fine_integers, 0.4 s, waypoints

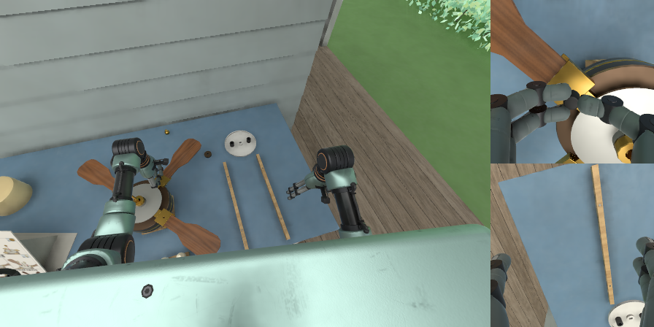R 359 -271 246, 0 0 -100, 0 100 0, 126, tips 0 -75 146, 12 74 147, -12 74 147. L 516 320 176, 6 -1 -100, -100 -6 -6, 6, tips 0 14 129, 12 -9 131, -12 -9 131. Base. Camera 121 -7 917, 50 -5 -87, -10 -99 0
35862,-27071,24609,2,-31391,0,12610,0,-7493,14557,1151,7366,14673,-1151,7366,14673,51623,32040,17553,-22701,21284,-817,563,0,1356,12915,1152,-911,13074,-1151,-924,13090,0,0,0

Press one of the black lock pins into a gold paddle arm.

35786,-27063,24640,2,-31398,13,12610,0,-7487,14559,1152,7360,14675,-1151,7360,14675,52673,32476,16959,-22690,20920,-772,0,0,784,12657,1151,-311,12740,-1152,-312,12752,4,-18,1
